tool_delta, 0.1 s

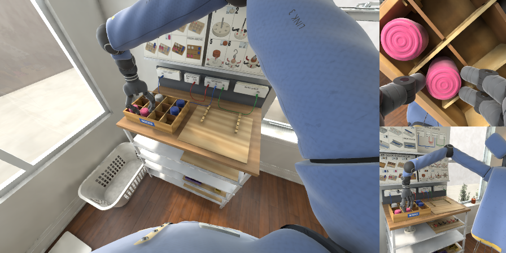R -263 461 563, 2 100 1, 92 -2 38, 46, tips 0 -35 176, 15 34 178, -15 34 178. Camera 546, 0 73 68, 100 0 0

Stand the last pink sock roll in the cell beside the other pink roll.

R500500495500500500502t500500500i500501500m500499500
